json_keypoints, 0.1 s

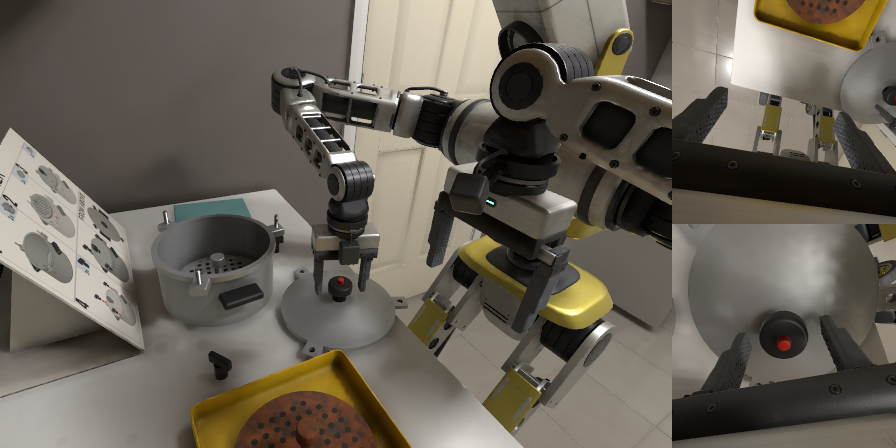R 311 -133 62, 0 0 -100, -94 35 0, 72. L 320 130 255, 0 0 -100, 0 -100 0, 110. Base. Camera 638 317 501, -49 -72 -49, -85 52 7
{"right": {"points": [311.4, -133.1, 181.9, 354.4, -149.0, 61.9, 268.4, -116.4, 62.0]}, "left": {"points": [319.7, 130.1, 374.6, 320.0, 65.1, 254.6, 319.9, 195.1, 254.6]}, "base": [0.0, 0.0, 0.000]}

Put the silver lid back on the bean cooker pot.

{"right": {"points": [310.9, -133.9, 177.0, 354.0, -149.6, 57.0, 268.0, -117.0, 57.1]}, "left": {"points": [319.7, 130.0, 374.3, 319.9, 65.0, 254.3, 319.9, 195.0, 254.3]}, "base": [0.1, 0.0, 0.000]}
